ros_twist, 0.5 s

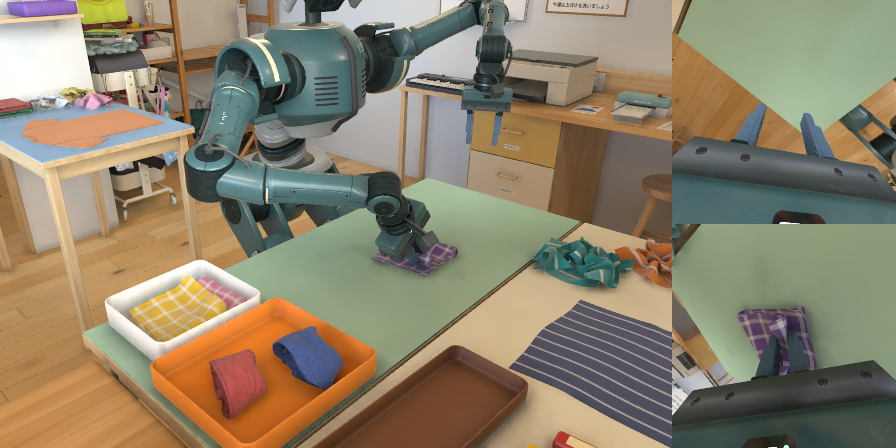R 457 -146 25, -2 57 -82, 1 -82 -57, 13. L 377 215 169, -1 0 -100, -87 -49 1, 49. Base. Camera 1028 -982 565, -62 66 -42, 73 69 -1

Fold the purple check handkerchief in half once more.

right_twist: {linear: {x: 0.000, y: 0.000, z: 0.005}, angular: {x: 0.00, y: -0.01, z: 0.00}}
right_gripper: {position: 0.027}
left_twist: {linear: {x: 0.000, y: 0.000, z: 0.000}, angular: {x: 0.00, y: 0.00, z: 0.00}}
left_gripper: {position: 0.049}
cmd_vel: {linear: {x: 0.000, y: 0.000}, angular: {z: 0.000}}
